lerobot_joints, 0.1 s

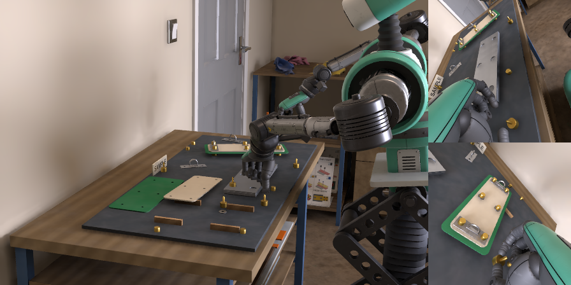R joints 45 117 -60 131 93 -25 1, 373 -380 72, 0 -1 -100, 95 32 0, 5, tips 18 32 107, 18 60 109, 6 44 67, -9 40 60, -21 40 54. L joints 36 91 -45 138 95 -43 -30, 332 189 51, 1 0 -100, -36 93 -1, 21, tips 16 -22 107, 17 -71 108, 6 -44 74, -10 -40 66, -21 -40 59. Torso joints 228. Base. Camera -4 1742 600, 28 -92 -26, -96 -29 1
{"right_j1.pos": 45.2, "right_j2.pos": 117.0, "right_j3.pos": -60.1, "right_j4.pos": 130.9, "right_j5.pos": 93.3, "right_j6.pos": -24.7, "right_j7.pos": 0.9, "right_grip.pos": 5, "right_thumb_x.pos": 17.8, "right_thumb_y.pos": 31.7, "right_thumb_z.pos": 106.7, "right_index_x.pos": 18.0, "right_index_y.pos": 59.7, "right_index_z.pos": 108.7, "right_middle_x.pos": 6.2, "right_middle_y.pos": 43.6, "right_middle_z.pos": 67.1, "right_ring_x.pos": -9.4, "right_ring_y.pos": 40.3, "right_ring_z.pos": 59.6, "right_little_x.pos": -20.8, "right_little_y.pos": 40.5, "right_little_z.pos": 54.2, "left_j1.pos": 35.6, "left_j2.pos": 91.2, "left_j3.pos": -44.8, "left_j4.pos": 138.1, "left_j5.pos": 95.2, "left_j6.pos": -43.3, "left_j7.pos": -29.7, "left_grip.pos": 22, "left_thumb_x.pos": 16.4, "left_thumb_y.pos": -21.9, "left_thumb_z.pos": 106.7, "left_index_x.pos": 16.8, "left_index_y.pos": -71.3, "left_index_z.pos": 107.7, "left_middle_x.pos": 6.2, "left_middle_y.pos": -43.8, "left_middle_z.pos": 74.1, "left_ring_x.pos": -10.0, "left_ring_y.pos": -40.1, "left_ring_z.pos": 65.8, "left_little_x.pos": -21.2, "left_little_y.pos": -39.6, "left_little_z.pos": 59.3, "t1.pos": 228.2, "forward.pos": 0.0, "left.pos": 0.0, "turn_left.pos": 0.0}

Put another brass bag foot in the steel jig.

{"right_j1.pos": 43.3, "right_j2.pos": 111.2, "right_j3.pos": -54.1, "right_j4.pos": 133.6, "right_j5.pos": 86.0, "right_j6.pos": -29.1, "right_j7.pos": 7.7, "right_grip.pos": 0, "right_thumb_x.pos": 17.8, "right_thumb_y.pos": 36.4, "right_thumb_z.pos": 104.2, "right_index_x.pos": 19.1, "right_index_y.pos": 51.9, "right_index_z.pos": 104.9, "right_middle_x.pos": 6.2, "right_middle_y.pos": 43.6, "right_middle_z.pos": 64.9, "right_ring_x.pos": -10.0, "right_ring_y.pos": 40.8, "right_ring_z.pos": 57.5, "right_little_x.pos": -20.8, "right_little_y.pos": 40.4, "right_little_z.pos": 52.4, "left_j1.pos": 34.9, "left_j2.pos": 90.9, "left_j3.pos": -45.5, "left_j4.pos": 137.6, "left_j5.pos": 95.2, "left_j6.pos": -43.3, "left_j7.pos": -31.4, "left_grip.pos": 22, "left_thumb_x.pos": 16.3, "left_thumb_y.pos": -21.8, "left_thumb_z.pos": 106.6, "left_index_x.pos": 16.9, "left_index_y.pos": -71.4, "left_index_z.pos": 107.6, "left_middle_x.pos": 6.2, "left_middle_y.pos": -43.8, "left_middle_z.pos": 74.3, "left_ring_x.pos": -10.1, "left_ring_y.pos": -40.1, "left_ring_z.pos": 65.8, "left_little_x.pos": -20.9, "left_little_y.pos": -39.6, "left_little_z.pos": 59.5, "t1.pos": 228.0, "forward.pos": 0.1, "left.pos": 0.1, "turn_left.pos": 0.0}
